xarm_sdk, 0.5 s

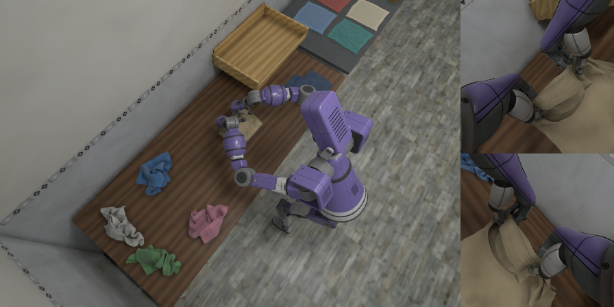R 642 -38 128, -8 -2 -100, 93 36 -8, 1, tips 17 35 125, 21 54 127, 2 49 127, -12 47 122. L 642 81 128, -8 2 -100, -94 32 8, 4, tips 16 -44 123, 20 -65 125, 3 -62 125, -13 -57 120. Base. Camera 126 714 1583, 24 -33 -91, -78 -63 2
right.set_servo_cartesian([641.6, -38.4, 127.9, -175.5, -0.3, 111.1])
right.set_gripper_position(11)
right.move_thumb(17.0, 35.4, 125.1)
right.move_index(20.9, 54.1, 126.7)
right.move_middle(1.5, 49.2, 126.7)
right.move_ring(-12.4, 47.3, 121.9)
left.set_servo_cartesian([641.6, 81.4, 127.5, 175.2, -0.4, -109.0])
left.set_gripper_position(36)
left.move_thumb(15.9, -44.4, 123.0)
left.move_index(20.0, -64.9, 124.6)
left.move_middle(3.3, -62.1, 124.8)
left.move_ring(-12.6, -57.0, 120.3)
base.move(0.0, 0.0, 0.0)

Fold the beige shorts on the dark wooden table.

right.set_servo_cartesian([675.2, -38.7, 73.1, -172.3, 0.3, 111.2])
right.set_gripper_position(0)
right.move_thumb(19.1, 69.5, 109.7)
right.move_index(19.2, 31.3, 116.7)
right.move_middle(5.5, 37.7, 120.1)
right.move_ring(-12.2, 47.9, 121.3)
left.set_servo_cartesian([674.3, 83.1, 73.8, 172.2, 0.0, -109.1])
left.set_gripper_position(0)
left.move_thumb(19.2, -70.3, 109.3)
left.move_index(19.8, -49.8, 119.7)
left.move_middle(4.1, -53.1, 121.8)
left.move_ring(-12.4, -56.0, 119.8)
base.move(0.1, 0.2, 0.0)
